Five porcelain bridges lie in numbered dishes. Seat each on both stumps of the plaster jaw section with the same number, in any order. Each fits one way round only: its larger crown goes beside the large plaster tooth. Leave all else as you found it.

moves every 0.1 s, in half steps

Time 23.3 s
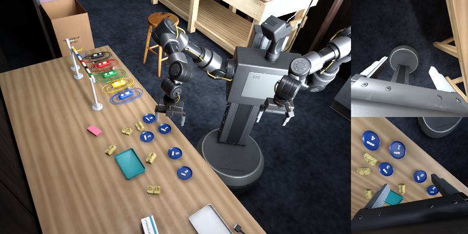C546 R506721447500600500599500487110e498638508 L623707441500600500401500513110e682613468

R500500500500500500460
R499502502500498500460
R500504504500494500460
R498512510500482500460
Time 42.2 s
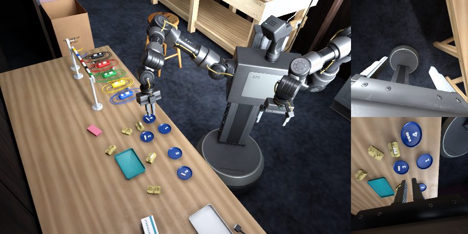C546 R484725462514596477584500553015e489649539 L623707441500600500401500513110e682613468

R549454412456488476500e469564519
R555436409453486474500e469572515
R562416407447482471500
R567392412440478468500
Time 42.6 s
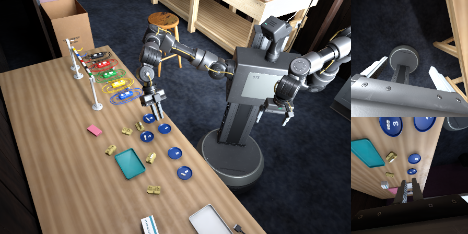C546 R496710443536578448578505562015e483663542 L623707441500600500401500513110e682613468

R569368421436476466500
R569344435430474466500
R568324456425470466500
R563306483423468467500
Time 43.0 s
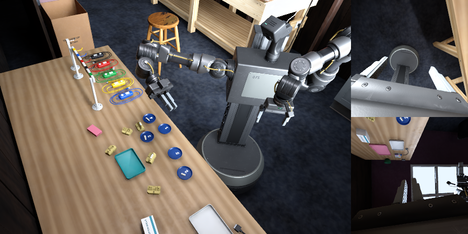C546 R511677432563534430567522571015e477681540 L623707441500600500401500513110e682613468

R555292514419466465500
R544288549416464466500e489602423
R530292584412462466500e496594408
R513304616409462467500
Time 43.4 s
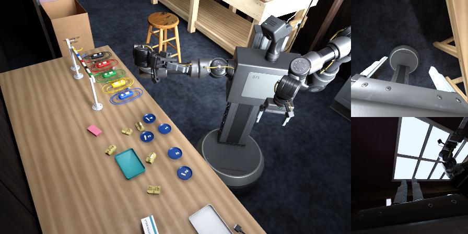C546 R518634444581477446558549565015e475700526 L623707441500600500401500513110e682613468

R496324648407460468500
R478350673405460468500
R462386685407460468500
R446422691406460470500
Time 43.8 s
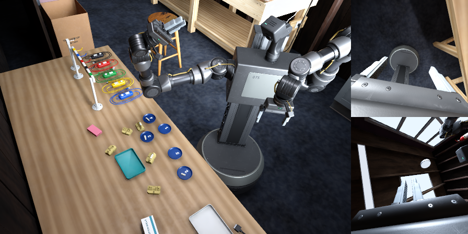C546 R513605480579439499556573539015e480712502 L623707441500600500401500513110e682613468

R435460681406462470500
R423494669407462468500
R417526647411462468500
R414550621413462469500
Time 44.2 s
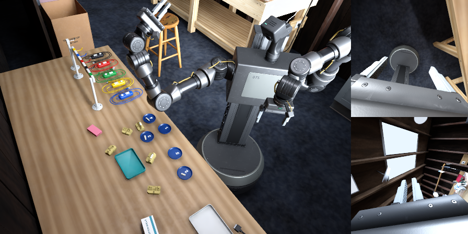C546 R496606514558443558567574506015e493709474 L623707441500600500401500513110e682613468

R417568590417464469500
R422578555423464467500
R431582526427464467500
R444578497434464467500
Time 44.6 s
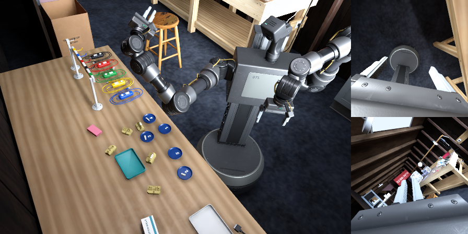C546 R480622524529474592584554489015e512694453 L623707441500600500401500513110e682613468

R456570476440464468500
R470560455446464469500
R484550444452466471500e603410468
R495538434458466476500e597416480
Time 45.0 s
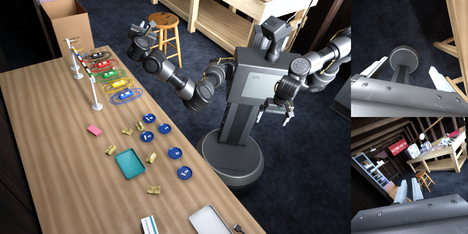C546 R475634514502506600595531496015e534675443 L623707441500600500401500513110e682613468

R502528428464468482500
R509520427472470489500
R514516427475472497500
R517514429479476503500
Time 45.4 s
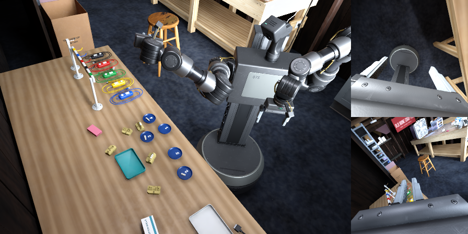C546 R477638498482526595596525511015e553661441 L623707441500600500401500513110e682613468

R517512433483480508500
R516510437486484511500
R515510443488488512500
R513508453488490512500
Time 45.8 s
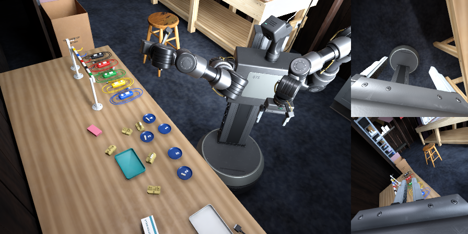C546 R480641485470533589592534519015e566655442 L623707441500600500401500513110e682613468

R512508464491492511500
R510504474492494507500
R507502485
hold
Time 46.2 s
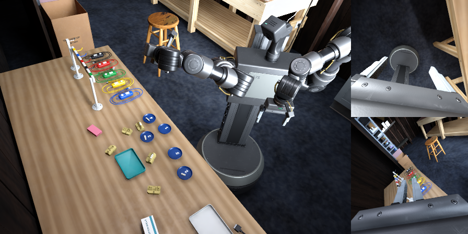C546 R482641481465535587590539521015e571653443 L623707441500600500401500513110e682613468

R500502500500500500500
hold
R500500500
hold
R490508508498498495500
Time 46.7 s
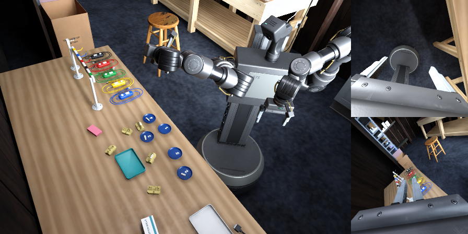C546 R482642481465535587590539521015e572653443 L623707441500600500401500513110e682613468

R464536530496494480500
R433578560491488461500
R411632580480480443500e422458530
R411686585466470430500e404446546
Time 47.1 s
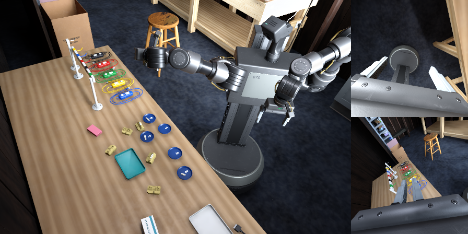C546 R470657491469550581595517526015e562647447 L623707440500600500401500513110e682613468

R438732568450462422500e393442561
R481752533432460423500e389444575
R525740485420462430500e392452583
R557702447417468440500e403462583
